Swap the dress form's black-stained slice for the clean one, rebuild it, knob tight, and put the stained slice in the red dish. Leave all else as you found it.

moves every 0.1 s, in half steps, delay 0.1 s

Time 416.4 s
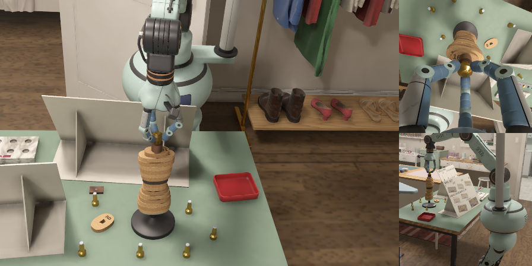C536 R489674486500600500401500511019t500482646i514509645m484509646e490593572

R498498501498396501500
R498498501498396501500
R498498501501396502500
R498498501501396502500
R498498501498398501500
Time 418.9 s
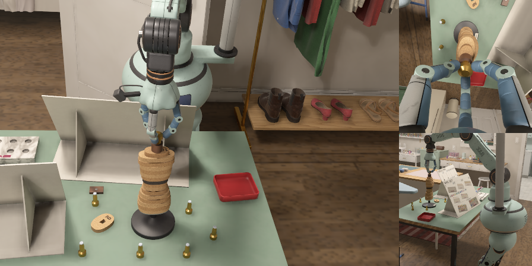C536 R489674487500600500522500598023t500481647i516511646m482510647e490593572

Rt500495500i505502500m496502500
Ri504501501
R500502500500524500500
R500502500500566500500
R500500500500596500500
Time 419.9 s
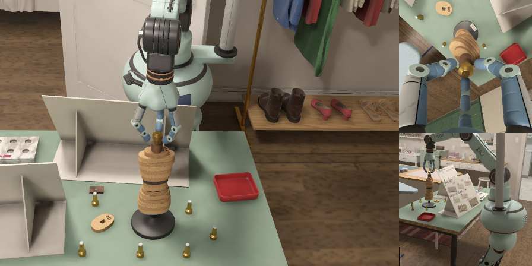C536 R489674487500600500594500535034t500475646i522513647m478513647e491593572

R500500500499606498500
R500500500502604499500
R500500500502604499500
R500500500500604500500
R500500500500604500500
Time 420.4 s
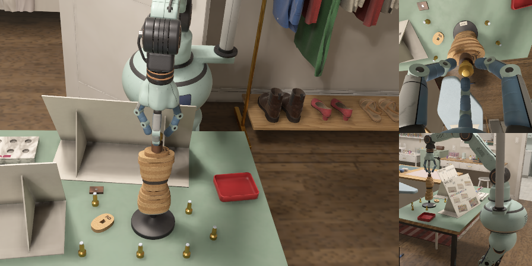C536 R489674487500600500581500441035t500475646i522513647m478513647e490593572

R500500500499606498500
R500500500499604498500
R500500500502606499500
R500500500502606499500
R500500500499606498500
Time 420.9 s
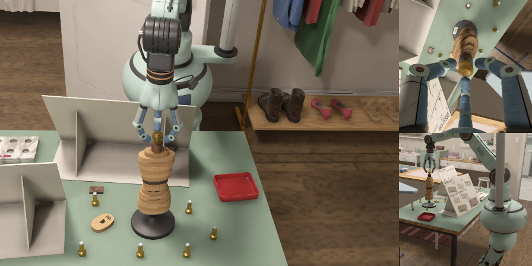C536 R489674487500600500496500400035t500475646i522513647m478513647e490593572

R500500500499604498500
R500500500500604500500
R500500500500606500500
R500500500500606500500
R500500500499604498500
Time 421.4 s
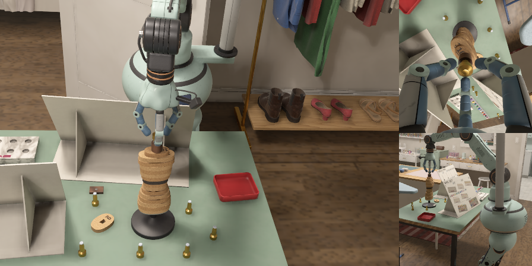C536 R489674487500600500414500448035t500475646i522513647m478513647e491593572

R500500500499604498500
R498500501502604499500
R500500500502604499500
R500500500500604500500
R500500500500606500500
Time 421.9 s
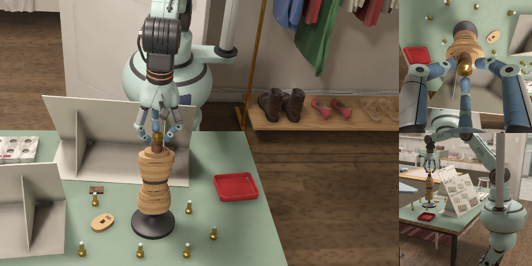C536 R489674487500600500409500542035t500475646i522513647m478513647e490593572

R500500500500606500500t500504500i496497500m504498500
R500500500500606500500
R500500500500580500500t500505500i496497500m504498500
R500500500500540500500t500504500i495498500m504497500
Rt500505500i495498500m504497500
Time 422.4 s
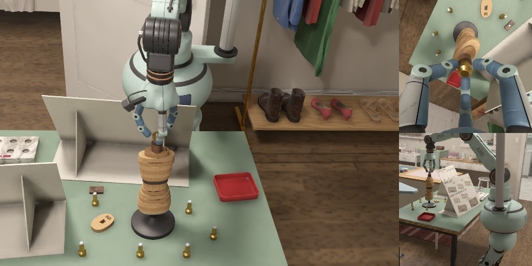C536 R489674487500600500478500598027t500479646i519511647m481511647e490593572

Rt500499500i495498500m501500500
R500500500500476500500t500501499i499499499m502499499
R500500500500436500500t500509496i490494494m512493494
R500500500500406500500t500516493i483489489m520489489
R500500500500396500500t500518492i481488488m521488487
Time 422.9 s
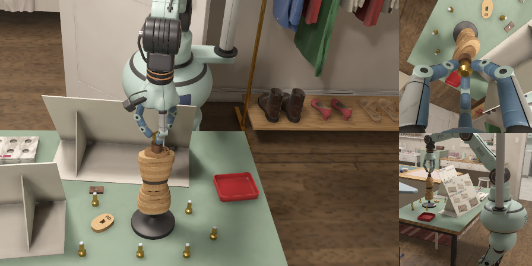C536 R489674487500600500462500592022t500480646i515509646m483509647e490593572

R500498500500396500500t500519491i479486487m523487486
R500498500498396501500t500521489i477485484m525486484
R500498500498396501500i476484483m526485482
R501498502500396500500m526485483
R501498502501396502500
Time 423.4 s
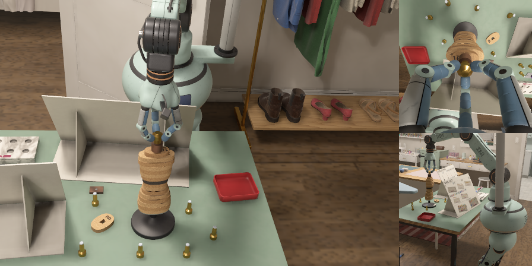C536 R489674486500600500402500520019t500482646i514509646m484509646e490593572

R499498503500396500500
R499498503500396500500
R498498501498396501500
R500498500498396501500
R499498503501396502500
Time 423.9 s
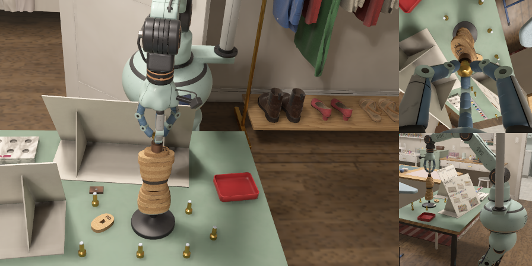C536 R489674486500600500428500431019t500482646i514509646m485509646e490593572

R499498503501396502500
R498498501498394501500
R498498501498396501500
R498498501500396500500
R498498501501396502500
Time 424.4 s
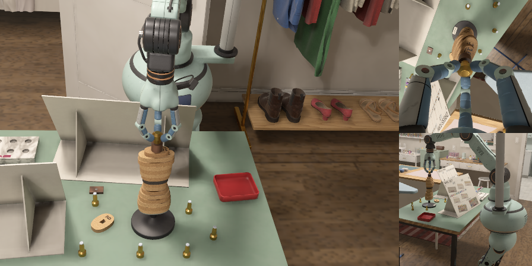C536 R489674487500600500517500401019t500482646i514509646m485509646e490593573

R498498501499396503500
R498498501498394501500t500521489i477483484m525485483
R498498501500396500500
R497498499500396500500
R497498499498396501500
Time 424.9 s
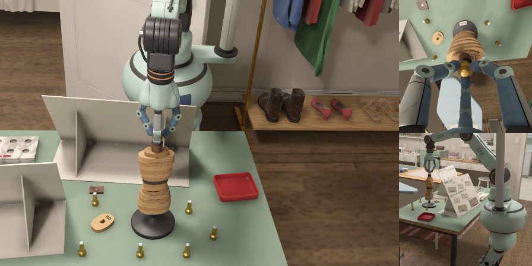C536 R489674487500600500591500459019t500482646i514509646m484509646e490593572

R497498499498396501500
R498498501498396501500
R497498499500394500500
R497498499501396502500
R499498498498396501500
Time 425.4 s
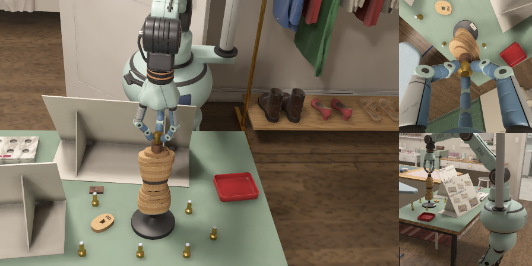C536 R489674487500600500585499553019t500482646i514509646m484509646e490593572

R500498500498396501500
R497498499498418501500t500511495i488490493m513491493
R499498498500452500500t500501500i500500501m501500500
R500498500500480500500t500498500i502501500m498501500
R500500500t500496500i504502500m497502500
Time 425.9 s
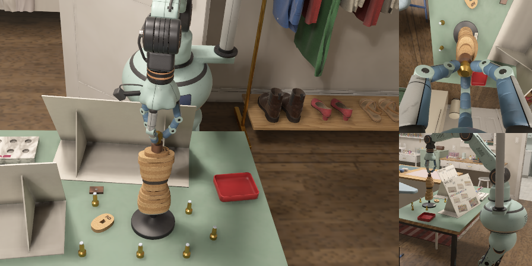C536 R489674487500600500524500597021t500481647i515510647m483510647e490593572

Rt500494499i506502499m496503499
Rt500494500i506502500m496503500
Rt500497500m497502500
hold
hold
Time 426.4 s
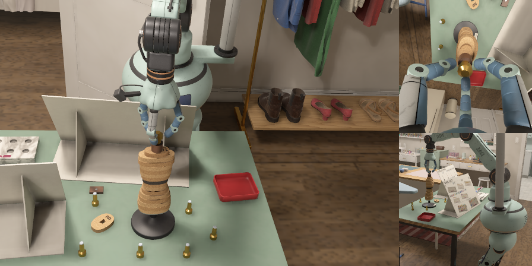C536 R489674487500600500521500598035t500474646i522513647m478513647e491593572

R500502500
hold
hold
hold
R500500500500544500500
R500500500500588500500
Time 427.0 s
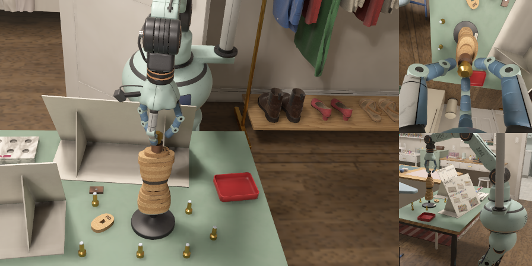C536 R489674487500600500525500597035t500474646i522513647m478513647e491593572

R500500500500602500500
R500500500499604498500
R500500500499604498500
R500500500502604499500
R500500500502606499500
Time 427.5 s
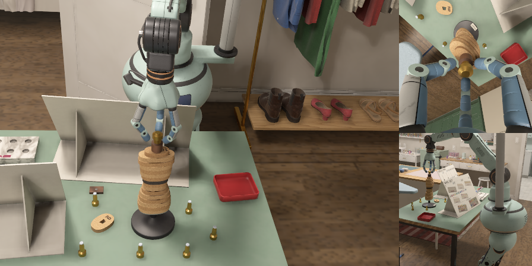C536 R489674487500600500594500535035t500474646i522513647m478513647e490593573

R500500500500606500500
R500500500499604498500
R500500500501604497500
R500500500502606499500
R500500500500606500500
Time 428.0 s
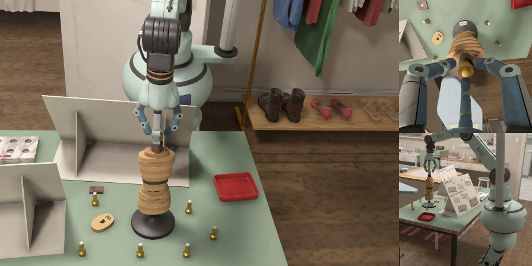C536 R489674487500600500581500442035t500474646i522513647m478513647e490593572

R500500500500604500500
R500498500499606498500
R500500500499604498500
R500500500502606499500
R500500500502606499500
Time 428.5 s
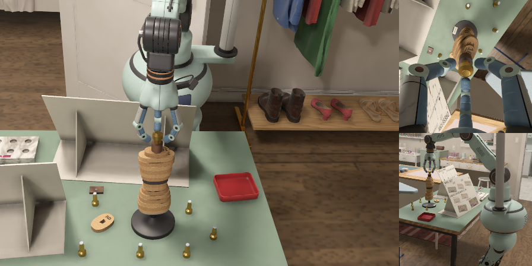C536 R489674487500600500496500400035t500474646i522513647m478513647e490593573

R499500498500606500500
R500500500499606498500
R500500500499606498500
R500500500500604500500
R500500500500606500500
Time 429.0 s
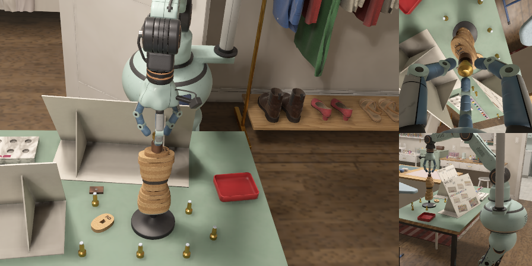C536 R489674487500600500415500448035t500474646i522513647m478513647e490593572

R500500500500604500500
R500500500499604498500
R500500500499604498500
R500500500502606499500
R500500500502606499500
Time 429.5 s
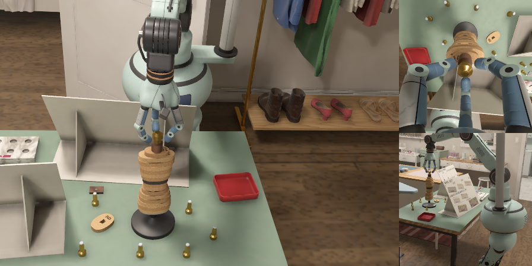C536 R489674487500600500409500542035t500474646i522513647m478513647e490593573

R500500500500606500500t500504500i496498500m504497500
R500500500500604500500
R500500500500598500500t500504500i496498500m505497500
R500500500500562500500t500504500i496497500m505497500
R500500500500522500500t500504500i496497500m505497500
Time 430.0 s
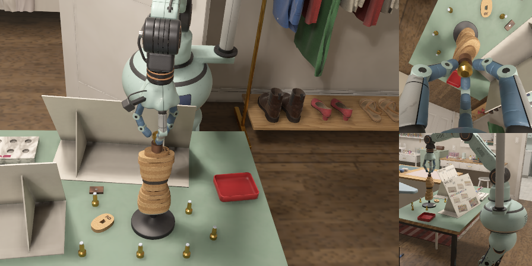C536 R489674487500600500479500598026t500478646i518511647m482510647e490593572

Rt500504500i496497500m500500499
R500500500500492500500t500501500i499500500m502498499
R500500500500456500500t500508496i489494494m512492493
R500500500500418500500t500515493i482490489m521488489
R500500500500400500500t500516492i480488488m523488487
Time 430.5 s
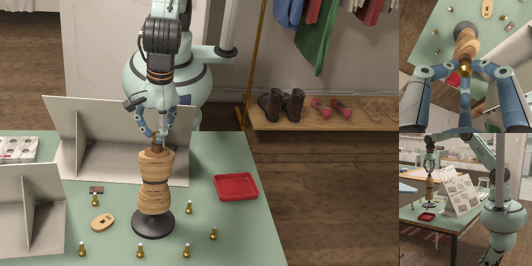C536 R489674487500600500462500592021t500481646i515509646m483509647e490593572

R500498500498396501500t500518491i479487486m524487485
R500498500498396501500t500519489i476486484m526486483
R500498500500394500500t500520489i475486483m527485482
R500498500501396502500
R501498502498396501500
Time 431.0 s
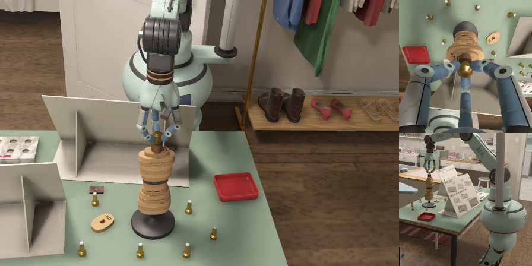C536 R489674487500600500405500530019t500482646i515509646m485509646e490593572

R499498503498396501500
R498498501500396500500
R498498501501396502500
R498498501501396502500
R499498503500396500500
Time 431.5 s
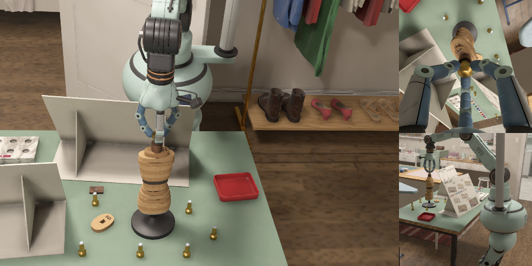C536 R489674486500600500421500438019t500482646i515508646m485509646e491593572

R498498501500396500500
R498498501500394500500
R498498501500394500500
R498498501498396501500
R498498501498396501500
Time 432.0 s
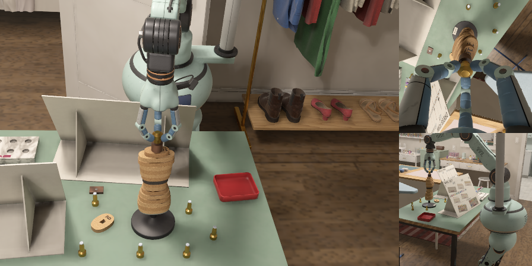C536 R489674487500600500517500401019t500482646i515509646m485509646e490593572

R498498501501396502500
R498498501501396502500
R498498501498396501500
R498498501498396501500
R497498499500396500500
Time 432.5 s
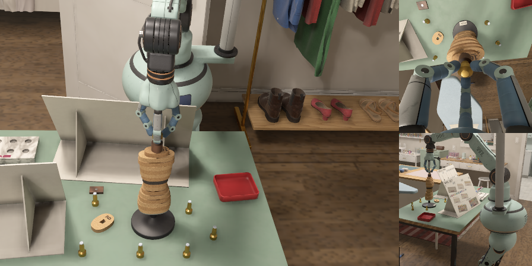C536 R489674487500600500591500459019t500482646i515509646m485509646e490593573

R497498499501396502500
R497498499499396503500
R500498500498398501500
R500498500500396500500
R497498499500396500500
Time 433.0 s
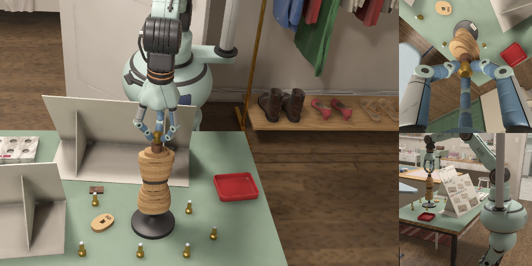C536 R489674487500600500585500552019t500482646i515509646m485509646e491593572

R499498498498396501500
R500498500498402501500t500515493i481488488m520488488
R500498500498434501500t500505498i493496497m507496497
R500498500500468500500t500499500i501501500m499501500
R500500500500488500500t500497500i503502500m498502500
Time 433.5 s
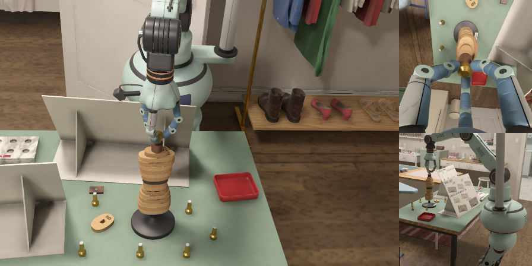C536 R489674487500600500524500597021t500481646i515509646m484510647e490593573

R500500500t500496500i504502500m496502500
Rt500494500i506503500m495503500
Rt500496500
R500500500500508500500i503501500m498501500
R500500500500544500500
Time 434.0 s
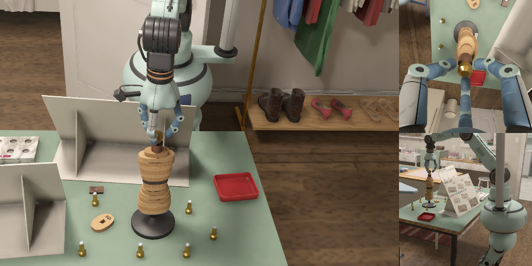C536 R489674487500600500521500598034t500475646i521513646m478513647e490593573

R500500500500584500500
R500500500500600500500
R500500500502604499500
R500500500502606499500
R500500500500606500500
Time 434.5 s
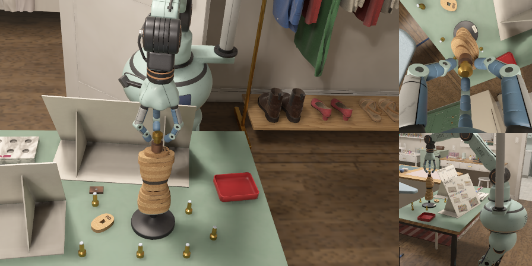C536 R489674487500600500585500553035t500475646i522512646m478513647e491593572

R500500500500606500500
R500500500499604498500
R500500500499604498500
R500500500502604499500
R500500500502604499500
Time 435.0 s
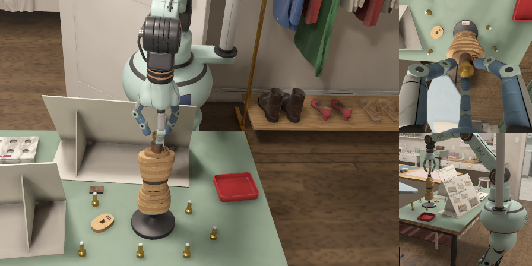C536 R489673487500600500591500458035t500475646i522512646m478513647e490593573

R499500498500604500500
R500500500499606498500
R500500500499604498500
R500500500500604500500
R500500500502606499500
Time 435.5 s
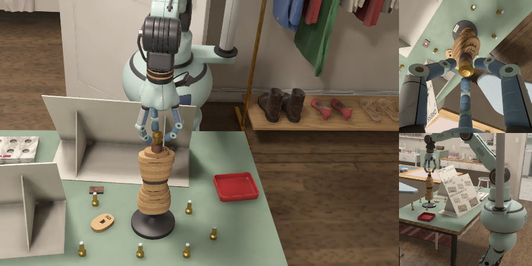C536 R489674487500600500516500401035t500475646i522512646m478513647e490593573

R500500500501606497500
R500500500499604498500
R500500500500606500500
R500500500500606500500
R500500500500606500500
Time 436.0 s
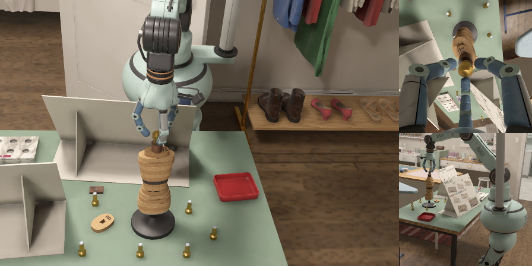C536 R489674487500600500426500433035t500475646i522512646m478513647e490593572

R500500500500604500500
R500500500499604498500
R500500500499604498500
R500498500502606499500
R500500500502606499500
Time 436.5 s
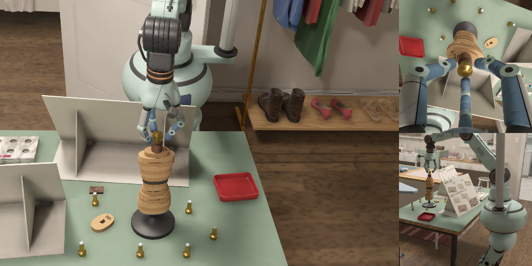C536 R489674487500600500403500524035t500475646i522512646m478513647e490593573

R500500500500604500500
R500500500500604500500t500504500i496498500m505497499
R500500500500606500500
R500500500500598500500t500504500i496498500m505497500
R500500500500560500500t500504500i496498500m504498500
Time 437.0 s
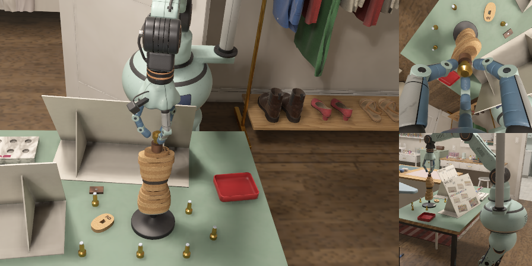C536 R489674487500600500465500594027t500478646i519511646m482511646e490593572

R500500500500522500500t500504500i496498500m504498500
Rt500499500i496498500m499500500
R500500500500492500500t500501500i499500500m501499500
R500500500500456500500t500509497i490494495m511493495
R500500500500418500500t500516493i483490490m520488489
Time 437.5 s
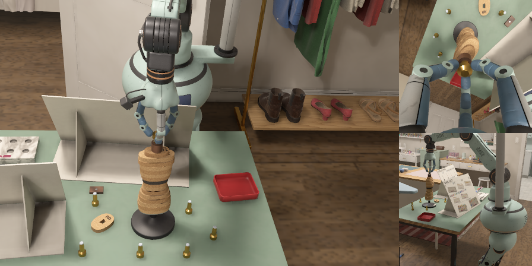C536 R489673487500600500477500597024t500479647i516510647m483510647e491593572

R500500500500400500500t500517492i481488488m521488487
R500500500498396501500t500518490i479487486m523487485
R500500500498396501500t500520489i477485484m525486483
R500500500500396500500i476485483m526485482
R500500500500396500500m525485483
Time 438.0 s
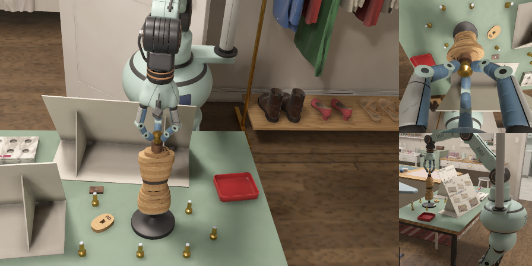C536 R489674487500600500408500539019t500482646i514509646m485509646e491593573

R500498500500396500500i476484483
R501498502501396502500
R501498502499398503500
R499500503498396501500
R498498501500396500500
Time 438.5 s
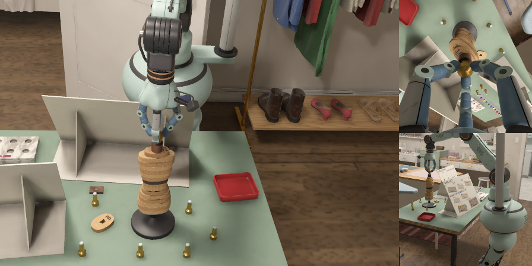C536 R489674486500600500416499446019t500482646i514509646m485509646e491593572

R498498501500394500500
R498500501500396500500
R499498503501396502500
R498498501501396502500
R498500501500396500500
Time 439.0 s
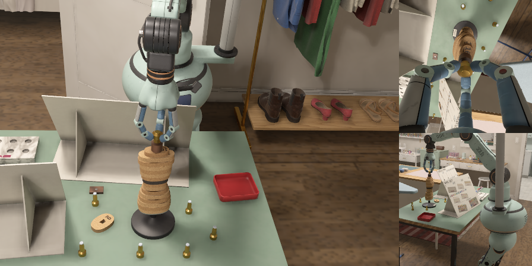C536 R489673487500600500498500400019t500482646i514509646m485509646e491593572

R498498501498396501500
R498498501498396501500
R498498501500396500500
R498498501501396502500
R498498501499398503500i477483483
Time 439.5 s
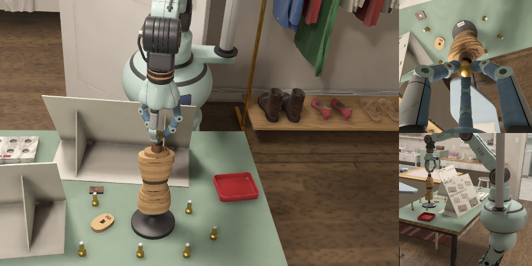C536 R489673487500600500582500442019t500482646i514509646m485509646e490593572

R498498501498396501500
R497498499500396500500
R497498499500396500500
R497498499498394501500
R498498501498392501500
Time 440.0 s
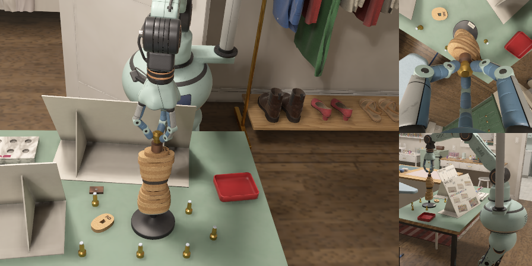C536 R489673487500600500594500535019t500482646i514509646m485510646e490593572

R498496501498390501500
R497496499499388503500
R499496498501396502500
R500498500500436500500
R500500500
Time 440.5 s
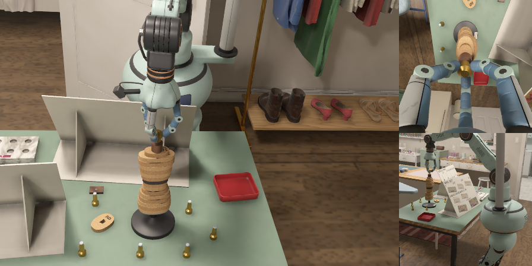C536 R489673487500600500525500597019t500482646i515509646m485509646e491593572

Rt500518491i480485486m522487486
R500500500500500500500t500514494i484487490m518489490
hold
R500498500t500514493
R500486500m517489490
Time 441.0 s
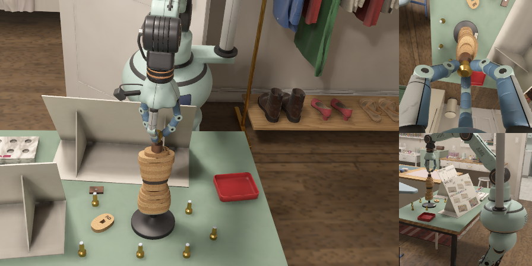C536 R489673487500600500521500598020t500481646i515508646m485509646e490593573

R502474499
R510466501500504500500
R522470502500510500500
R549498503500522500500t500517492i482488489m518488489
R575536505500534500500t500519491i479487487m520487487
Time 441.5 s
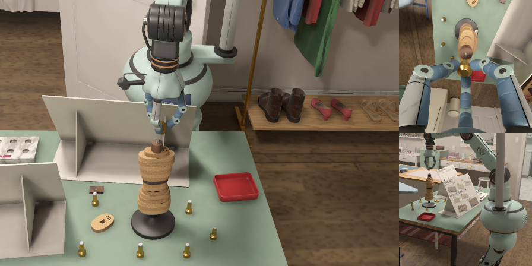C536 R492666487500600500526500596020t500481646i515508646m486509646e491592574

R587558505502540499500t500521489i477486484m522486485
R584564505502540499500i476485483m523485483
R577572504500542500500
R571580505499544498500m523485484
R564586504499544498500
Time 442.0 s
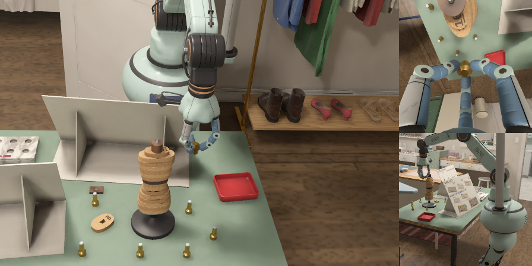C536 R514684489500600500560500580019t500481646i515508646m486509646e500595572

R554590503500544500500
R552594504500544500500
R551592502499542498500
R551594502499542498500
R548594501500542500500
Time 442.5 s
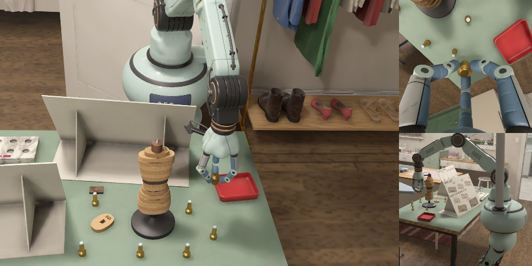C536 R529708490500600500587500550019t500481646i515508646m486509646e508604565

R539592501500540500500
R530590502499538498500
R516586500499536498500
R505584502499532498500
R500568500498524501500
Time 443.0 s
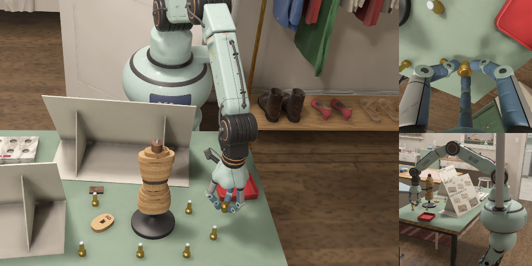C536 R537731490500600501598500519019t500481646i515508646m486509646e515618558

R500548500498516501500t500522488m522484484
R502530499499508498500
R500522500
hold
R500504500
